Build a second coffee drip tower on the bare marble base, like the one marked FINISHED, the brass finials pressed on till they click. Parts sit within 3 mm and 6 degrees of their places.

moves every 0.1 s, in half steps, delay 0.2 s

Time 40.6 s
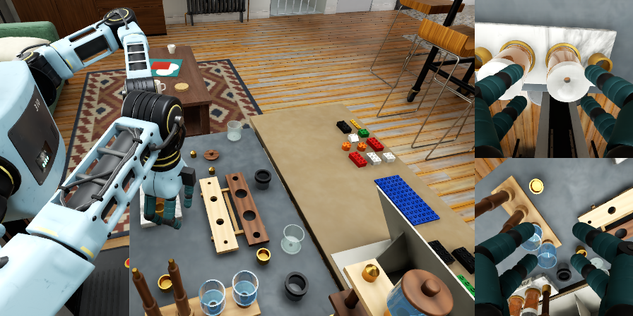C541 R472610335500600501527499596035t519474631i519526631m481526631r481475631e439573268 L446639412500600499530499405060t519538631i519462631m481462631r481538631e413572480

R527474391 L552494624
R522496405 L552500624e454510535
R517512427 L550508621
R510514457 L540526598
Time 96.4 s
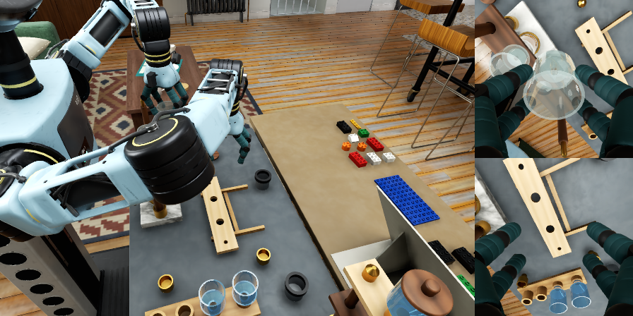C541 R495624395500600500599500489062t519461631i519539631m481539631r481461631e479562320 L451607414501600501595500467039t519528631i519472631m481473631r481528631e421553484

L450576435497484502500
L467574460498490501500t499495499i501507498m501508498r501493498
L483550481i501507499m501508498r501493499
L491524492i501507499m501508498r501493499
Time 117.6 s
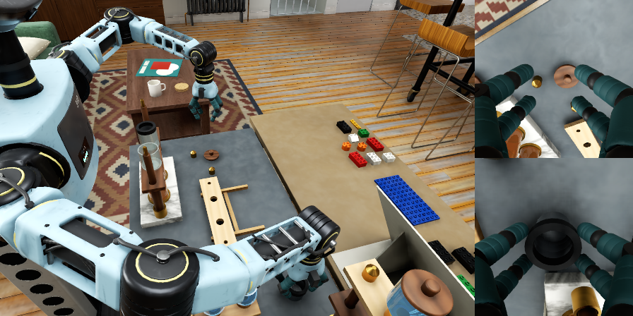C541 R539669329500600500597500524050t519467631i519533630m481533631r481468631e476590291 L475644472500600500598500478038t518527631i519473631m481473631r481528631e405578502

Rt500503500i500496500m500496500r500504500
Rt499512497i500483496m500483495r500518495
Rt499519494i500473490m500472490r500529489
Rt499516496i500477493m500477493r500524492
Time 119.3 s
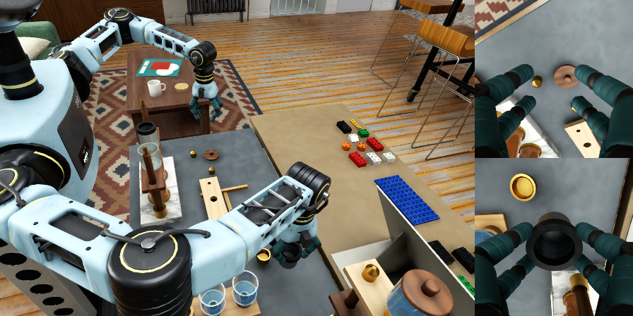C541 R530646347501600500597499524038t519473631i519527630m481528631r481474631e476580292 L475644472500600500598500478038t518527631i519473631m481473631r481528631e405578502

R424444594i500493499m500492498r500507498
R421446594t500504499r500506499e510468540
R417446592i500494499m500493499e510466543
R414448589e509466544
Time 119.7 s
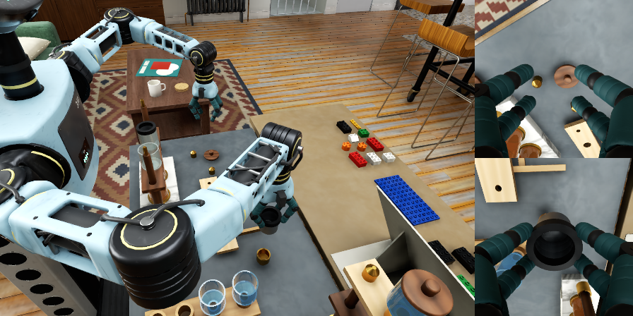C541 R519637361501600500597499524039t519473631i519528631m481528631r481473631e478575297 L475644472500600500598500478038t518527631i519473631m481473631r481528631e405578502

R412448586i500493498e508468550
R409450582t500505499m500492498r500507498
R407448579
R403448577
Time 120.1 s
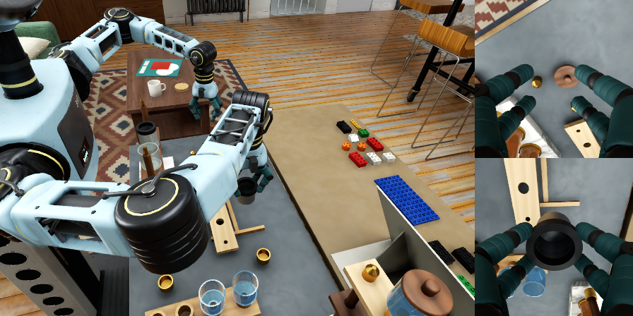C541 R502627378501600499597499524039t519473631i519528630m481528631r481473631e479569305 L475644472500600500598500478038t518527631i519473631m481473631r481528631e405578502

R399450572
R396450568t499506499i500492498m500491498r500509498e495462559
R393450565i500491498
R391450559
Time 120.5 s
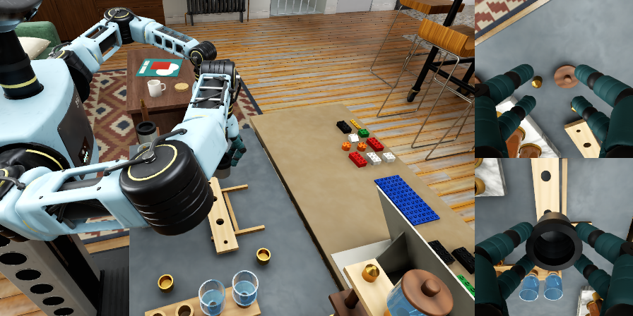C541 R485618391501600499597499524039t519473631i519528630m481528631r481473630e479563315 L475644472500600500598500478038t518527631i519473631m481473631r481528631e405578502

R388452551
R382454543
R379458533e476462551
R373468519e473462544
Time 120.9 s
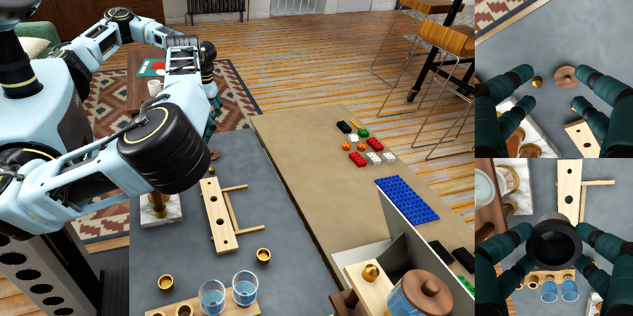C541 R466610401501600499597499524038t519473631i519528630m481528631r481473630e476557325 L475644472500600500598500478038t518527631i519473631m481473631r481528631e405577502

R375482505500500500500
R400510494
R432532487
R465532487
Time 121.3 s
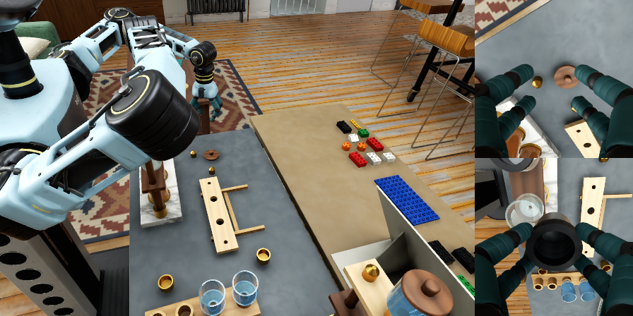C541 R448606403502600499597498524038t519473631i519527630m481528631r481473630e472550331 L475644472500600500598500478038t518527631i519473631m481473631r481528631e405578502

hold
hold
R496500498
hold
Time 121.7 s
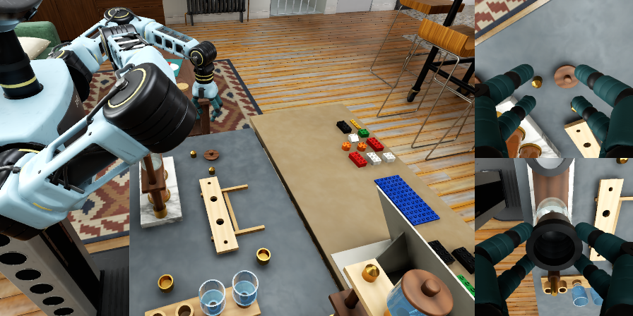C541 R442610401501600499597499524038t519473631i519527630m481528631r481473630e472551332 L475644472500600500598500478038t518527631i519473631m481473631r481528631e405578502

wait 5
R499502496
R499504496
R499508498
R499510498
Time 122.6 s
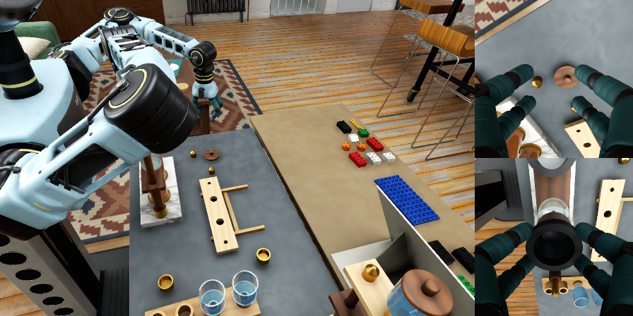C541 R442611401501600499597499524038t519473631i519527630m481528631r481473630e472551332 L475644472500600500598500478038t518527631i519473631m481473631r481528631e405578502

R499512498
R498514497
R498514497
R498512497
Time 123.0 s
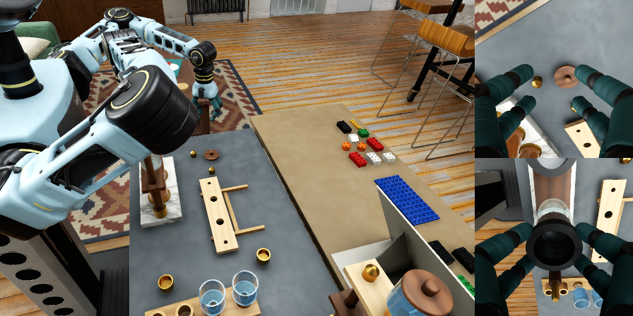C541 R442613401501600499597499524038t519473631i519527630m481528631r481473630e472552332 L475644472500600500598500478038t518527631i519473631m481473631r481528631e405578502

R499512498
R499512498
R499514498
R499514496
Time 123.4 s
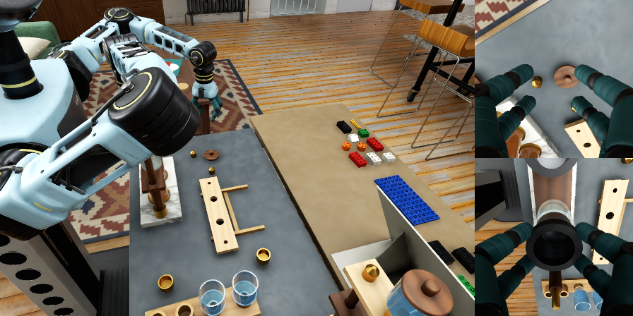C541 R441615401501600499597499524038t519473631i519528630m481528631r481473630e473553333 L475644472500600500598500478038t518527631i519473631m481473631r481528631e405578502

R499512496
R498512497
R499512498
R499514498
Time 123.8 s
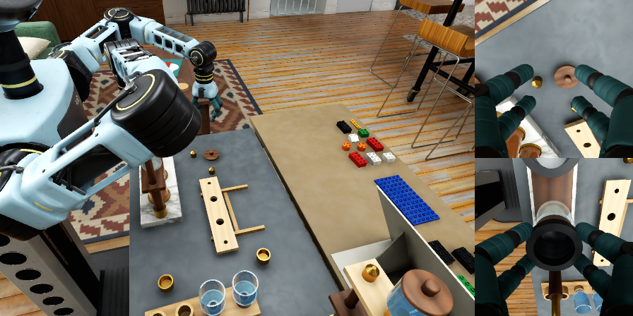C541 R442618401501600499597499524038t519473631i519528630m481528631r481473630e473554333 L475644472500600500598500478038t518527631i519473631m481473631r481528631e405578502

R499514498
R499514498
R498512497
R498512497
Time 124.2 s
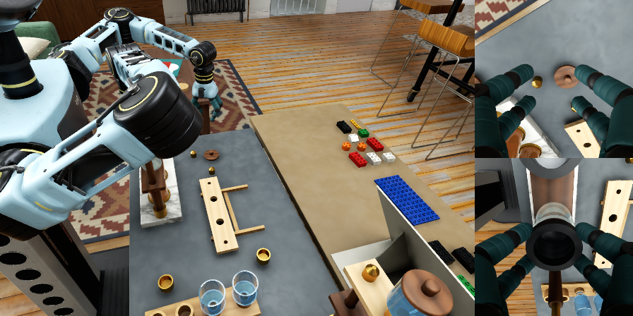C541 R442620401501600499597499524038t519473631i519528630m481528631r481473630e474555334 L475644472500600500598500478038t518527631i519473631m481473631r481528631e405578502

R498512497i500492499r500508499
R499510498
hold
hold
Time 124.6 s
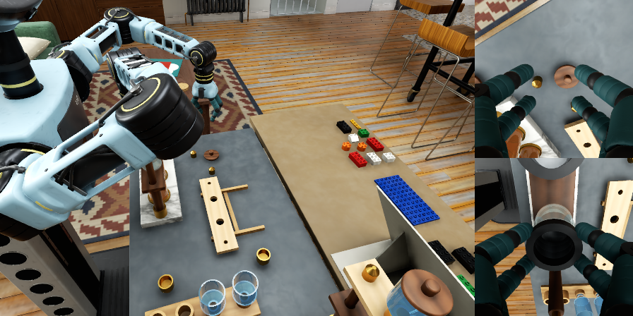C541 R441623401501600499597499524038t519473631i519528630m481528631r481473631e474555334 L475644472500600500598500478038t518527631i519473631m481473631r481528631e405578502

hold
Rt500503499i500495499m500495499r500505499
Rt500501500i500499500m500499500r500501500
Rt500498500i500502500m500502500r500498500
Rt500496500i500504500m500503500r500496500
Rt500493500i500507500m500506500r500493500
Rt500493500i500507500m500507500r500492500
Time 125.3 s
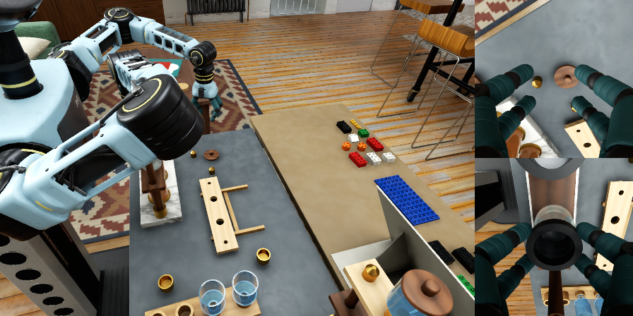C541 R442623401501600499597499524043t519471631i519530631m481530631r481471631e474556334 L475644472500600500598500478038t518527631i519473631m481473631r481528631e405578502

Ri500504500m500505500r500495500
Rt500498500
hold
hold
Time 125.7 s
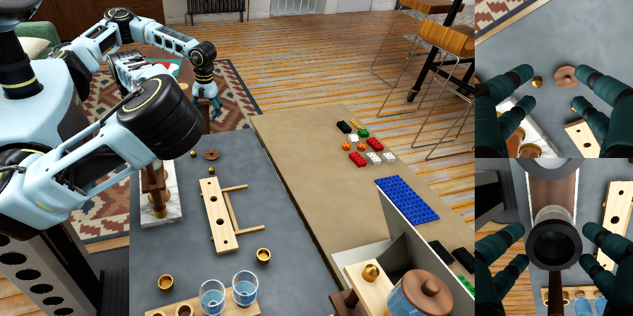C541 R442623401501600499597499524055t519464631i519535631m481536631r481465631e474556334 L475644472500600500598500478038t518527631i519473631m481473631r481528631e405578502

R500462497e493484490
R505424496e488474481
R523396490e488472469
R545392483t500494500i500506500m500506500r500494500e493480458
R578412473501498502500t500492500i500509500m500508500r500491500e501494449
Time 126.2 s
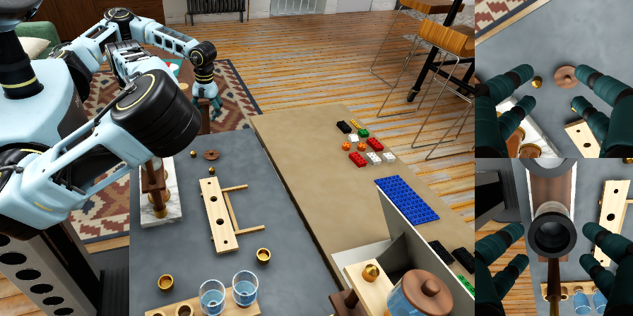C541 R443613401501600500597499524055t519464631i519535631m481536631r481465631e473552331 L475644472500600500598500478038t518527631i519473631m481473631r481528631e405578502

R603442466
R618486463
R618526463
R609562464
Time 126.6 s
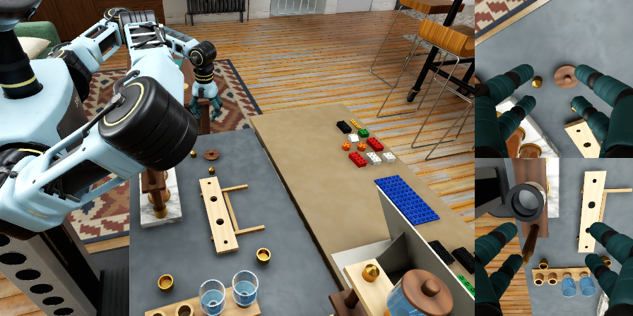C541 R459602397500600501597500525070t519457631i519543631m481543631r481457631e474553321 L475644472500600500598500478038t518527631i519473631m481473631r481528631e405577502

R594586468
R579606472499498498500e519552473
R566618477e518552481
R553626480e517554487
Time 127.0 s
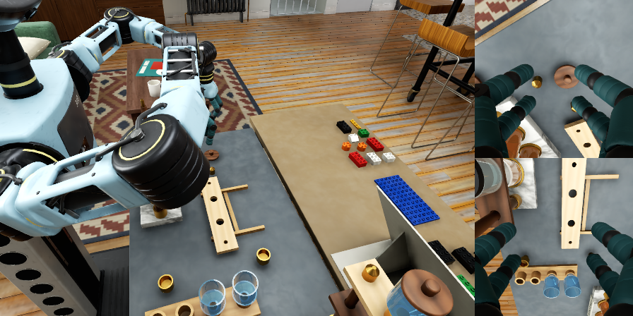C541 R478617391499600500597501526071t519456631i519544631m481543631r481456631e478562315 L475644472500600500598500478038t518527631i519473631m481473631r481528631e405578502

R542630483e518558491
R532634486e517562499
R524636489e515560503
R517636492502498499500e513560510
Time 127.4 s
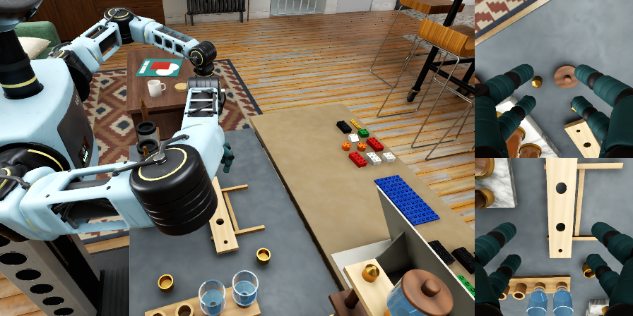C541 R485640389499600500597501526071t519456631i519544631m481543631r481456631e481572313 L475644472500600500598500478038t518527631i519473631m481473631r481528631e405577502

R512634493e511560514
R506620495
R501598494
R499562496
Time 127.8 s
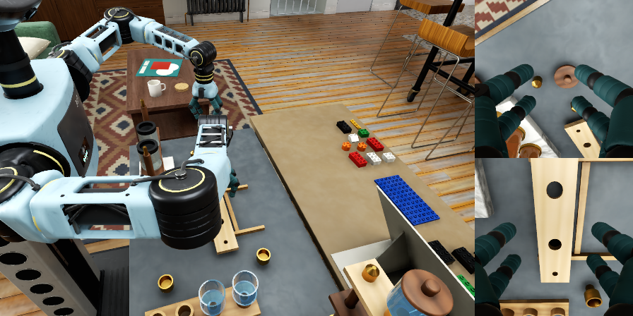C541 R488662388499600500596501527071t519456631i519544631m481543631r481456631e483582315 L475644472500600500598500478038t518527631i519473631m481473631r481528631e405577502

hold
hold
hold
hold
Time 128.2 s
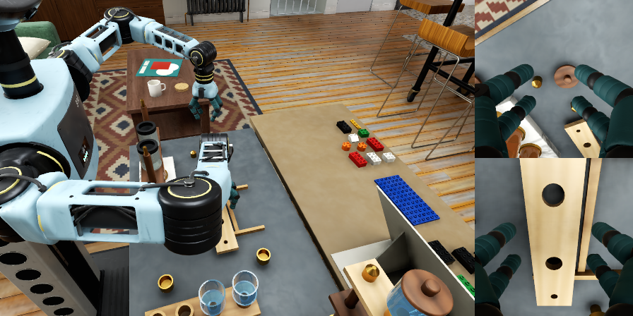C541 R488668388500600500596500527071t519456631i519544631m481543631r481456631e484586316 L475644472500600500598500478038t518527631i519473631m481473631r481528631e405577502

R499510498
R497522500
R497530500
R497532500t500502500i500498500m500498500r500501500
R499528498m500499500r500502500
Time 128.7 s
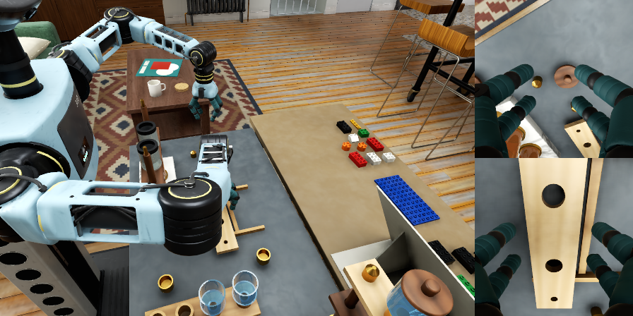C541 R488670388500600500596500527071t519456631i519544631m481543631r481456631e484587317 L475644472500600500598500478038t518527631i519473631m481473631r481528631e405577502

R499522498
hold
hold
hold
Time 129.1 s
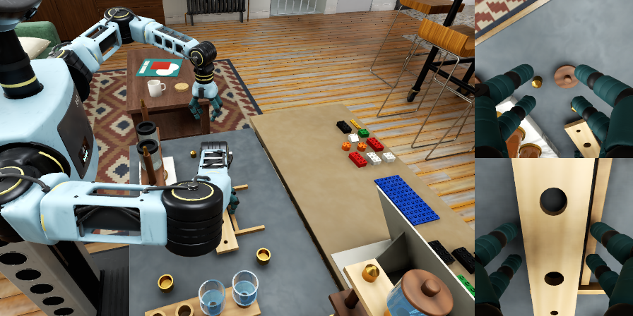C541 R488675388500600500596500527068t519458631i519542631m481543631r481457631e484590318 L475644472500600500598500478038t518527631i519473631m481473631r481528631e405577502

Rt500506500i500494500m500494500r500505500
hold
Rt500506500i500494500r500505500
Rt500504500i500495500m500495500r500505500
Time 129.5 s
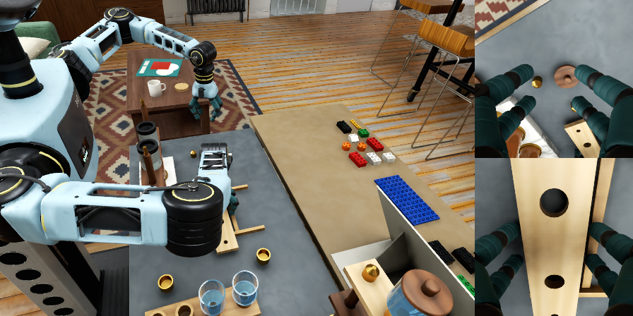C541 R488675388500600500596500527059t519463631i519538631m481538631r481461631e484590318 L475644472500600500598500478038t518527631i519473631m481473631r481528631e405577502

Rt500501500i500498500m500498500r500502500
Rt500511499i500483498m500483498r500517498
Rt500521495i500468492m500468492r500531492
Rt500526493i500462488m500463488r500536488
Rt500522495i500467491m500468491r500531491
Rt500517497i500472493m500472493r500526494
Rt500514498i500476495m500477495r500521496
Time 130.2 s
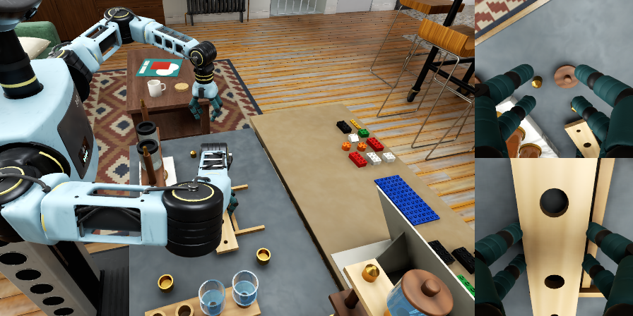C541 R488675388500600500596500527054t519466631i519536631m481536631r481465631e484590318 L475644472500600500598500478038t518527631i519473631m481473631r481528631e405577502

Rt500512498i500479496m500480496r500518497
Rt500511498i500481497m500482497r500516497
Ri500482497m500483497
R499494498r500516497
R499464498
R499430498m500482497e498460491
R494398499
R491380502
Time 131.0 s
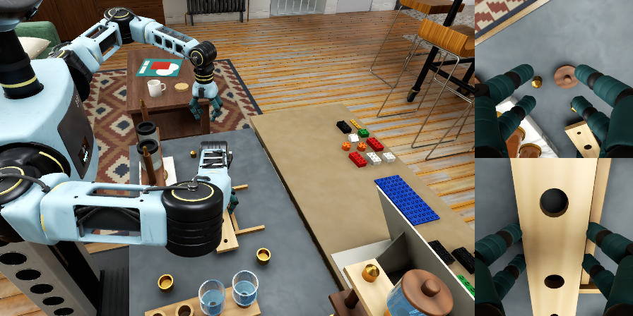C541 R488668388500600500596500527055t519465630i519536631m481536631r481465631e484587317 L475644472500600500598500478038t518527631i519473631m481473631r481528631e405578502

R485372504
R482372506
R474374512e490444503
R467376516e489444509
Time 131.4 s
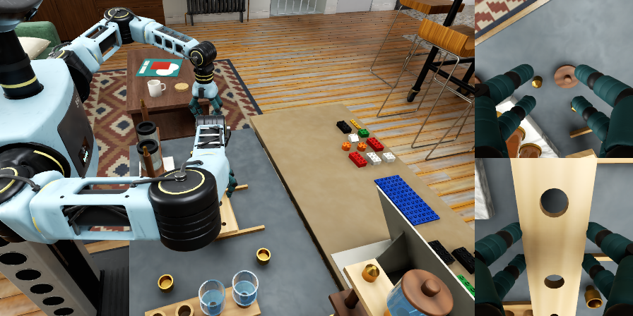C541 R485646389500600501596499527055t519465630i519536631m481536631r481465631e482577314 L475644472500600500598500478038t518527631i519473631m481473631r481528631e405578502

R456380519e486440518
R449384522
R438390528
R430396534
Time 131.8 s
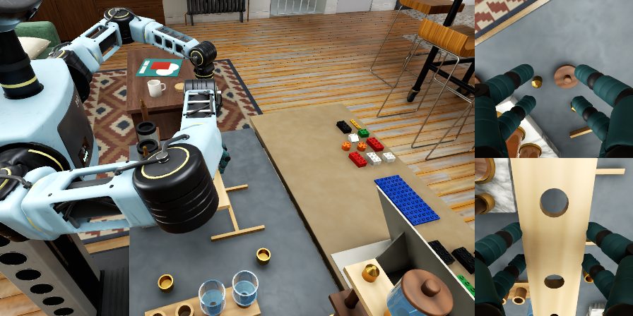C541 R478626393500600501596499527055t519465630i519536631m481536631r481465631e480567315 L475644472500600500598500478038t518527631i519473631m481473631r481528631e405578502

R421406538
R412414543
R403428544
R395440548
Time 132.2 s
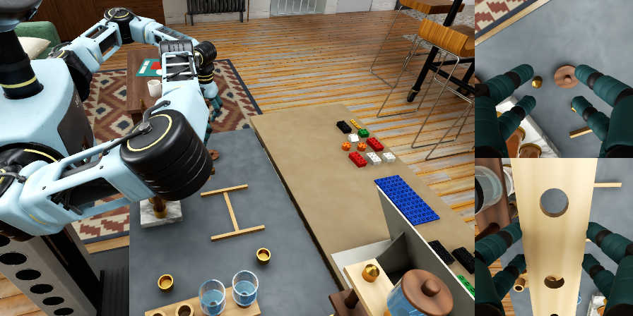C541 R467611399500600500596499527055t519465630i519536631m481536631r481465631e477559323 L475644472500600500598500478038t518527631i519473631m481473631r481528631e405578502

R391458551e469460572
R391474551e466464574
R405496543
R424514533
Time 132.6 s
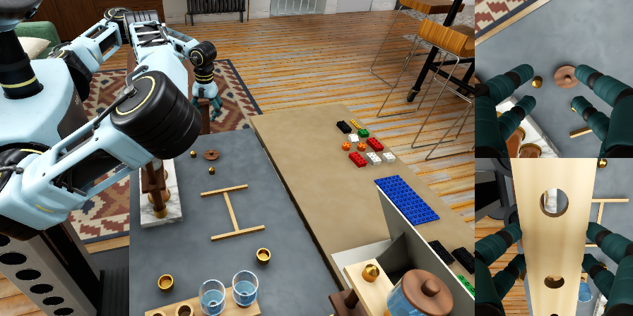C541 R449603408501600500596499527055t519465630i519536631m481536631r481465631e472551335 L475644472500600500598500478038t518527631i519473631m481473631r481528631e405577502

R453516518
hold
hold
hold
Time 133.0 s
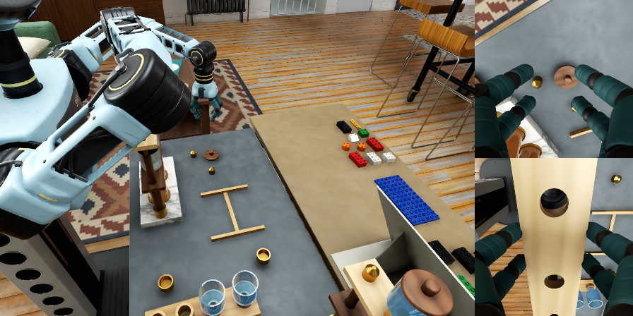C541 R439605412500600500596500527055t519465630i519536631m481536631r481465631e469550342 L475644472500600500598500478038t518527631i519473631m481473631r481528631e406577502

hold
R499500498
R499504498
R499508498
R499510498
R499512498
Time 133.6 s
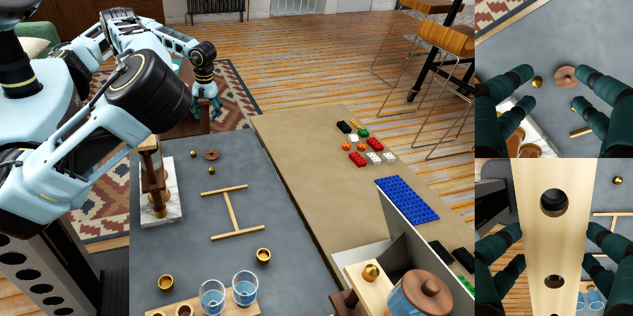C541 R439606412500600500596500527055t519465630i519536631m481536631r481465631e469551342 L475644472500600500598500478038t518527631i519473631m481473631r481528631e405577502

R498512497
R498512497
R498512497
R500512497
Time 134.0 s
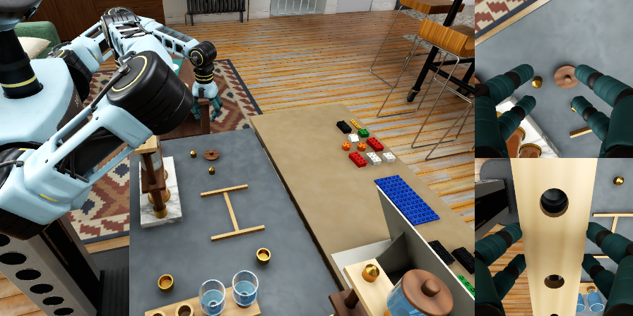C541 R439608412500600500596500527055t519465630i519536631m481536631r481465631e470551342 L475644472500600500598500478038t518527631i519473631m481473631r481528631e405577502

R500512497
R498512497
R498512497
R498514497
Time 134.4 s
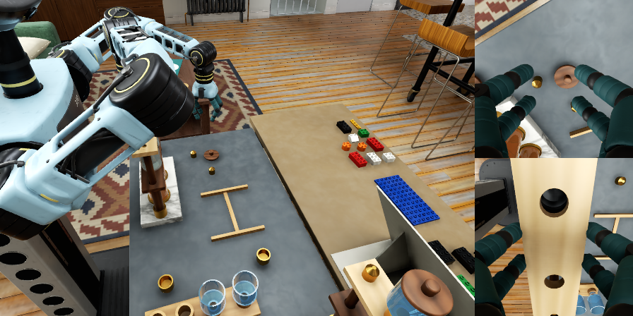C541 R439610412500600500596500527055t519465630i519536631m481536631r481465631e470552342 L475644472500600500598500478038t518527631i519473631m481473631r481528631e405577502

R499514498
R499512498
R499508498
hold
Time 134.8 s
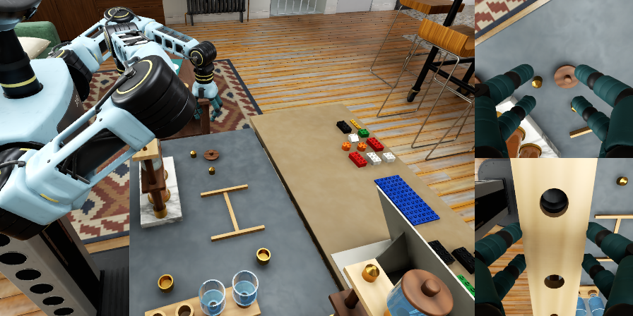C541 R439613412500600500596500527055t519465630i519536631m481536631r481465631e471553343 L475644472500600500598500478038t518527631i519473631m481473631r481528631e405577502

hold
Rt499510499i500483497m500484497r500515498
Rt500505499i500492499m500493499r500507499
Rt500499500i500501500m500501500r500499500
Rt500497500i500503500m500503500r500497500
Rt500496500i500504500m500504500r500496500
Rt500493500i500507500m500507500r500493500
R498500497i500505500m500505500r500495500
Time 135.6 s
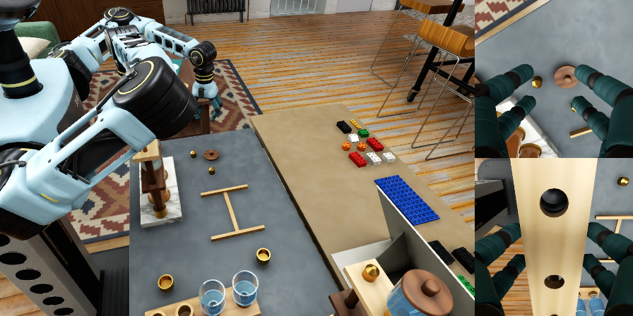C541 R439614412500600500596500527060t519462630i519539631m481538631r481462631e471553343 L475644472500600500598500478038t518527631i519473631m481473631r481528631e405577502

Rt500497500i500503500
hold
hold
R500464497 L502498463
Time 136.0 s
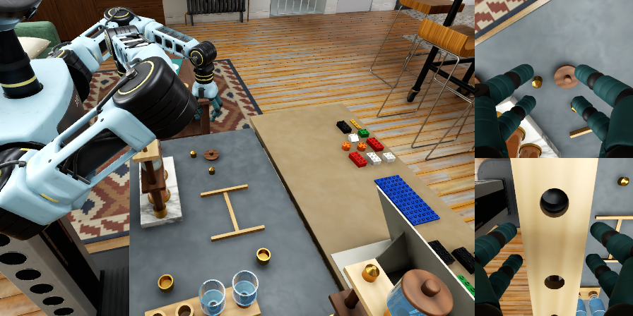C541 R439614412500600500596500527070t519457630i519543631m481543631r481457631e471553343 L475644472500600500598500478038t518527631i519473631m481473631r481528631e405577502

R508432494 L507500427500502500500
R538420484 L509512394500504500500
R572432472t500507500i500494500m500494500r500506500e504490456 L511528380500504500500
R602452465t500513500i500488500m500487500r500512500 L510544376500504500500e579498459
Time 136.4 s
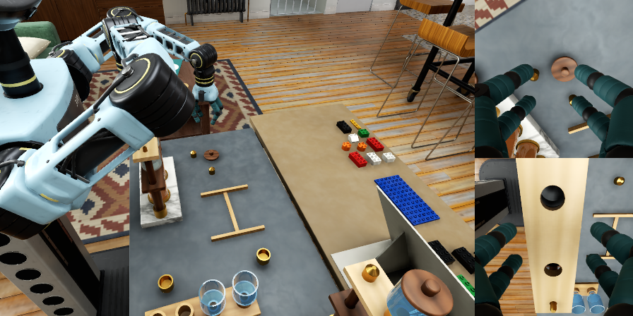C541 R441605412500600500596500527070t519457630i519543631m481543631r481457631e470551341 L476644462500600500597500477038t518527631i519473631m481473631r481528631e411576500

R616470461t500513500i500488500r500512500 L512556377500504500500e585502450
R621482460t500503500i500495500m500495500r500505500 L509568384500504500500
R622490459t500513498i500479496m500480496r500521496 L508576393499504498500
R624494458t500504500i500493499m500493499r500507499 L505580418499504498500
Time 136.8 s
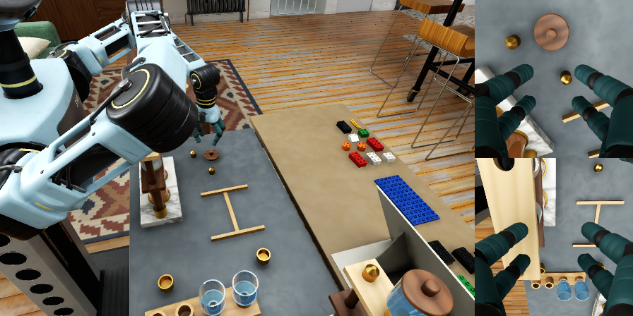C541 R460599406499600501596501527047t519469631i519532631m481532631r481468631e473553331 L479654441499600501597501475038t518527631i519473631m481473631r481528631e426577491

R624498458t500514497i500479495m500479495r500521495 L503574445
R624504458t500496501i500506501m500506501r500493501 L501550472
R618512460i500508502m500508502r500492502
R593528466e509520483
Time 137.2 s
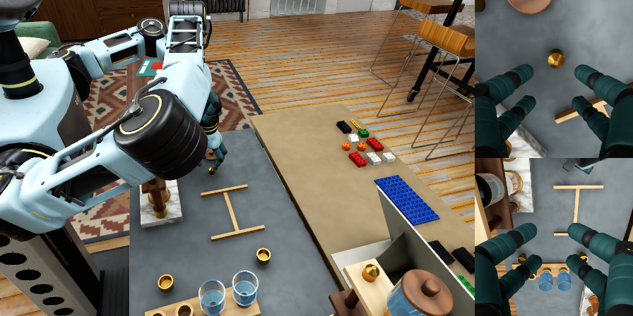C541 R482598399499600501596501527022t519479629i519517629m481517628r481483629e476557324 L480666430499600501596501473038t518527631i519473631m481473631r481528631e435582484

R563540477
R533532487
hold
hold
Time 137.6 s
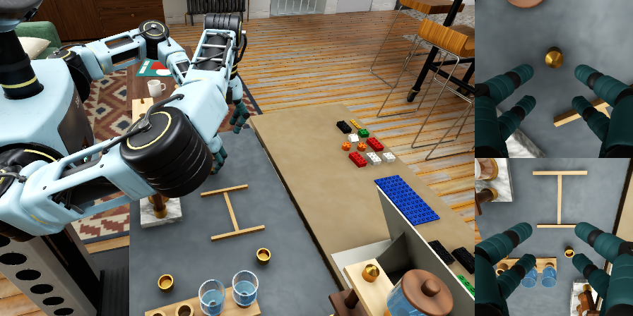C541 R495603395499600500596501527041t519472631i519528631m481528631r481472631e478561321 L480667430500600500596500473038t518527631i519473631m481473631r481528631e435583484

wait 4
L498500501
hold
hold
hold
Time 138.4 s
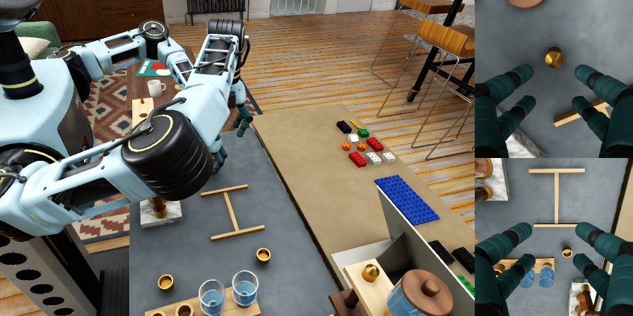C541 R495604394500600500596500527041t519472631i519528631m481528631r481472631e478561321 L480667430500600500596500473038t518527631i519473631m481473631r481528631e435583484

L499512498
L498526497
L498536497
L499538498t500496500i500504500m500504500r500495500
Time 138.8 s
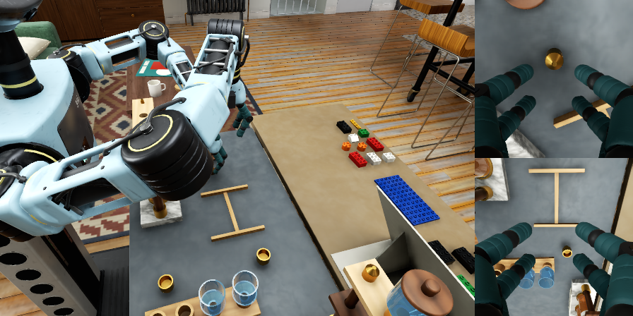C541 R495604394500600500596500527041t519472631i519528631m481528631r481472631e478561321 L480669430500600500596500473038t518527631i519473631m481473631r481528631e435584484

L497534500t500493498i500510498m500510498r500491498
L497526500499500498500t500496500i500504500m500504500r500496500
Lt500492498i500512497m500512497r500489497
Lt500501501i500498501m500498501r500501501
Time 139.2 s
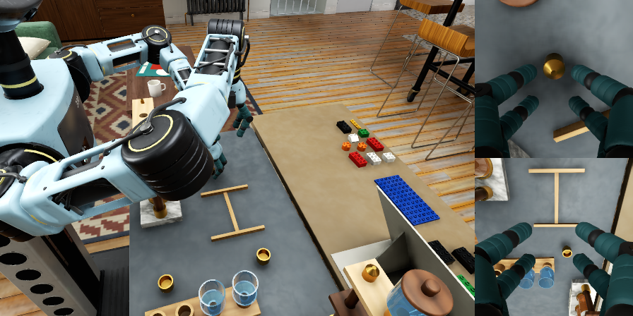C541 R495604394500600500596500527041t519472631i519528631m481528631r481472631e478561321 L480676430500600500596500473027t518522631i519479630m481479630r481522630e436587483

L499500498
R499500498 L499500498t500497501i500502502m500502502r500499502
Lt500495500i500504501m500504501
Lt500495500i500505500m500505500r500496500
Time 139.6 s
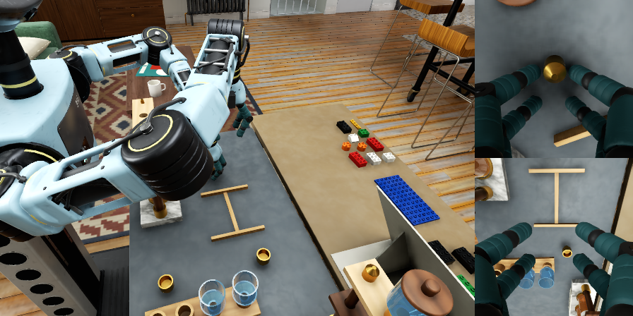C541 R495604394500600500596500527041t519472631i519528631m481528631r481472631e478561321 L480676430500600500596500473023t518520631i519480631m481480631r481520631e436587483

Lt500495500i500506500m500506500r500495500
Lt500500499i500501500m500506500r500495500
Lm500506500r500495500
Lm500506500r500495500
